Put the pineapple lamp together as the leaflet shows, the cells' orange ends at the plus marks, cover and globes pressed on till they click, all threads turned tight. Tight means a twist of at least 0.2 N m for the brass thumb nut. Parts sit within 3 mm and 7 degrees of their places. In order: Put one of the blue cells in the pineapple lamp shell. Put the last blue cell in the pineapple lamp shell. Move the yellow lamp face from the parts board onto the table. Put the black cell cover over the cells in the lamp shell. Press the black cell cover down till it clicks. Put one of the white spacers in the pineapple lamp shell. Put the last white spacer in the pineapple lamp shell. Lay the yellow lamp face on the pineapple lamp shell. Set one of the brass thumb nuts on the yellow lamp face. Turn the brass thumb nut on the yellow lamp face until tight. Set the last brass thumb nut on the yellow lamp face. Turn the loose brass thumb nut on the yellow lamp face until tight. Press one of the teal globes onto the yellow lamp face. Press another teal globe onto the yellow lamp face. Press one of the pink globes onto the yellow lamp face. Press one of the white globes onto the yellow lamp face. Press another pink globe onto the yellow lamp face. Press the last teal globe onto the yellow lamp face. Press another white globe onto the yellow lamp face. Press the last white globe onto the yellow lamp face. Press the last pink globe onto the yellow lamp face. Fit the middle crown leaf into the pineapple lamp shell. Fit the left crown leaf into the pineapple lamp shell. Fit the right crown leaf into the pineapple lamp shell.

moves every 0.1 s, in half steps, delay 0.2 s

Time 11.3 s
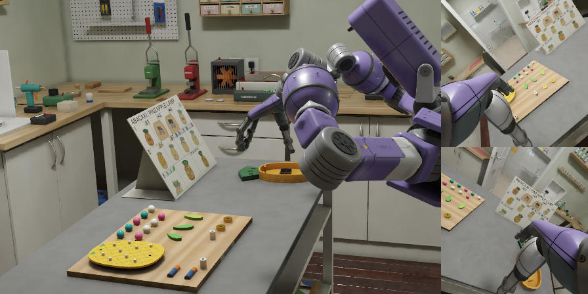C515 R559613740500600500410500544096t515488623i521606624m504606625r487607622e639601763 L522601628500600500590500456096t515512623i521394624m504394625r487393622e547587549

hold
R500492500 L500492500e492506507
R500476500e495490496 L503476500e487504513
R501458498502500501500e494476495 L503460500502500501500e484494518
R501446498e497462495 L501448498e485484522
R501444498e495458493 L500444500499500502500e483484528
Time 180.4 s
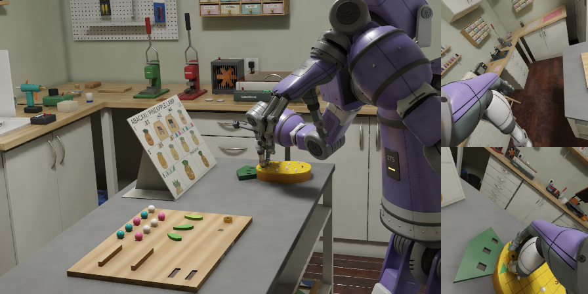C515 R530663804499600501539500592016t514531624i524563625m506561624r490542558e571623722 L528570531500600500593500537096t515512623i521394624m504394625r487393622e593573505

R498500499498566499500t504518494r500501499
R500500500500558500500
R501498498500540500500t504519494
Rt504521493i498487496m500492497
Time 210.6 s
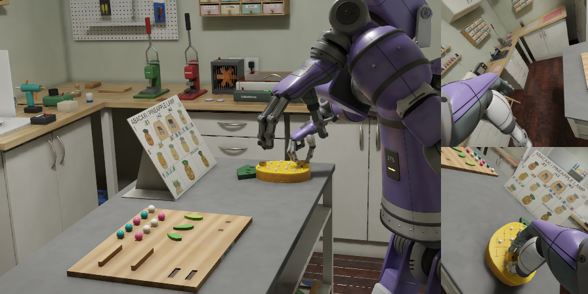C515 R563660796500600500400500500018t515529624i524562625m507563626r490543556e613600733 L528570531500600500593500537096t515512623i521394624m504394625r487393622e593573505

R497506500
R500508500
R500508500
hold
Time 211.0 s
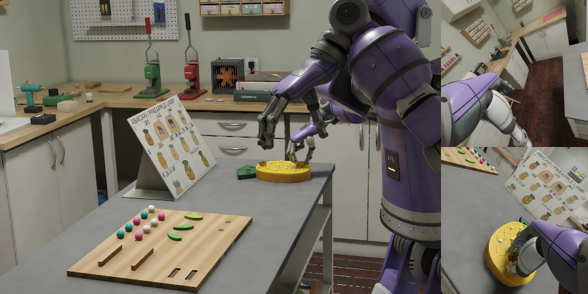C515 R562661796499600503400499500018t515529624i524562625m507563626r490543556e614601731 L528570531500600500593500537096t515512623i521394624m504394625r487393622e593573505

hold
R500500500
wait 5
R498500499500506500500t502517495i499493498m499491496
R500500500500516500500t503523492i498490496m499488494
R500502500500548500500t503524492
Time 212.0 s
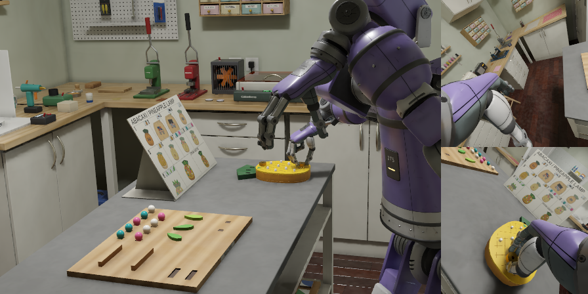C515 R562661796499600503400499500018t515529624i524561625m507563626r490543556e614601731 L528570531500600500593500537096t515512623i521394624m504394625r487393622e593573505

R500502500500582500500t503523492i498491497m500488495e559514457
R498500499499598502500t502519494i498492498m500491497e547540443 Le500502500
R498500499499600504500t503522493i498490498m500489496e515576433
R497502500501600506500t504523492i498489497m499487495
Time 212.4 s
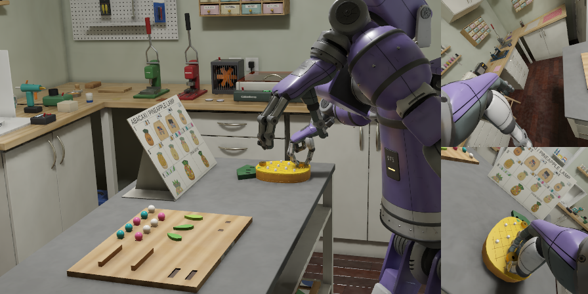C515 R562662796501600503405500531016t515530624i524561624m506562625r490543556e621603727 L528570531500600500593500537096t515512623i521394624m504394625r487393622e593573505

R497502500500606503500i498489496m499487494e473572453
R497502500500610503500t504521493i498491496m499489495
R499502502500614503500t504519494i498492497m500490496
R499500502499614502500t504518495i499493498
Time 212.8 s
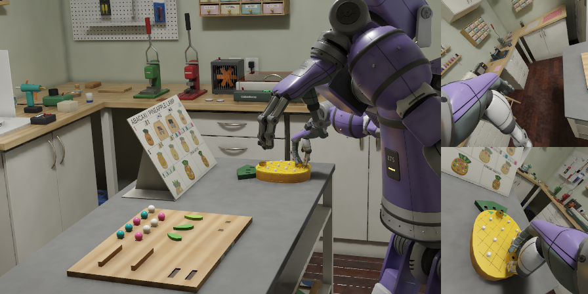C515 R562661796499600502449498586016t514530624i524560625m506562625r490543556e621616716 L528570531500600500593500537096t515512623i521394624m504394625r487393622e593573505

R497500500499614502500
R497502500499614502500
R497502500499616502500
R497502500497616500500t503517495m500491496
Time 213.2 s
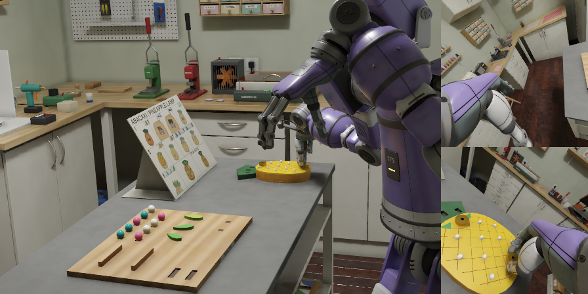C515 R562661796498600502516498599016t515530624i524561625m506562625r490543556e604627714 L528570531500600500593500537096t515512623i521394624m504394625r487393622e592573505

R496502502497616500500t503516495e384466544
R497500500497596500500t503515496i498494498
R497500500498552499500t504515496
hold
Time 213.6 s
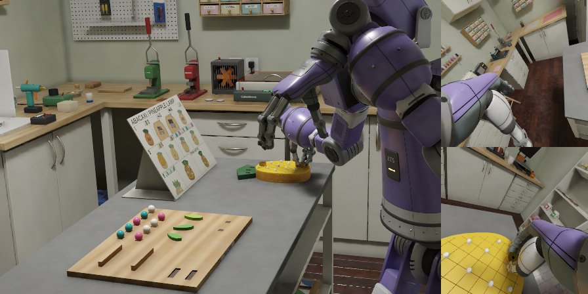C515 R562662796498600503588500547016t514530624i524561625m506562625r490543556e581626720 L528570531500600500593500537096t515512623i521394624m504394625r487393622e592573505

hold
Rm500491497
R498502499500494500500t501507498i499496499m500496499
R498502499500482500500t499500500i500499500m500500499
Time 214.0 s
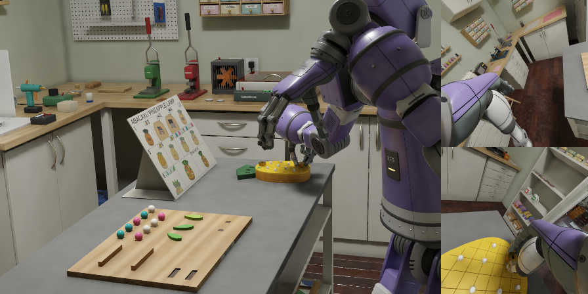C515 R562661796499600503597500526017t515530624i524561625m506562625r490543556e575623723 L528570531500600500593500537096t515512623i521394624m504394625r487393622e593573505

R499502502499446502500t499499500i500501500m500501500
R499502502497408500500t499498500i500501500m500501500
R500502500498386499500t500498500i500502500m500501500
R501502498498382499500t500496500i500503500m500502500e617510468
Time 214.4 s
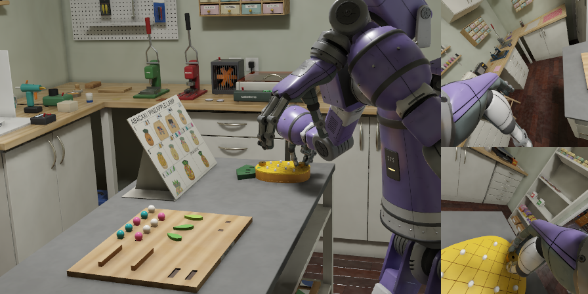C515 R562661797499600502591500542019t514529624i524563626m506564626r490543556e579625721 L528570531500600500593500537096t515512623i521394624m504394625r487393622e593573505

R503500500499382502500t500496500i500506500m500505500r500498504
R503500500499382502500t501498500r500497506
R503500500500382500500r500498507
R502500501500384500500m501500500r500499505
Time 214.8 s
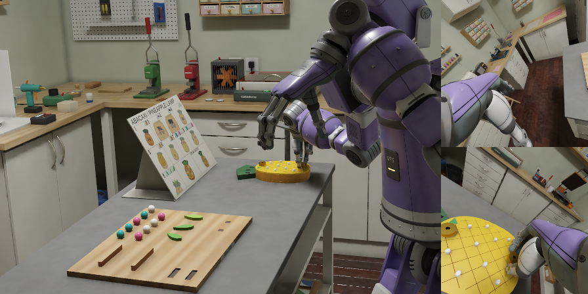C515 R562662796499600500541500591025t514526624i524565626m506566626r490543556e601628715 L528570531500600500593500537096t515512623i521394624m504394625r487393622e592573505

R502498501499386502500r500500504
R503498502500392503500
R503498502500392503500
R503500502499394502500
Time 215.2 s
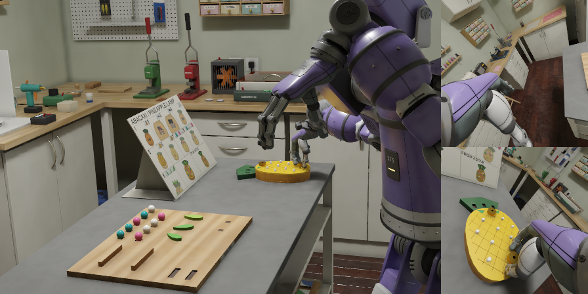C515 R562662796501600499451502587030t515524624i524570626m506569626r490540565e618618716 L528570531500600500593500537096t515512623i521394624m504394625r487393622e592573505

R500500503499392502500
R499500502499390502500
R499498502500412503500
R497498500500456503500
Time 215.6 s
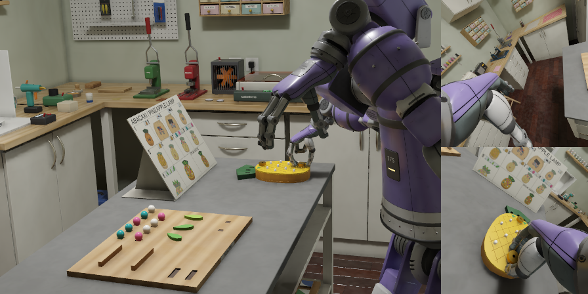C515 R563662796501600499404502529030t515524624i524570626m507569626r490540566e616608726 L528570531500600500593500537096t515512623i521394624m504394625r487393622e592573505

hold
hold
hold
R502500501
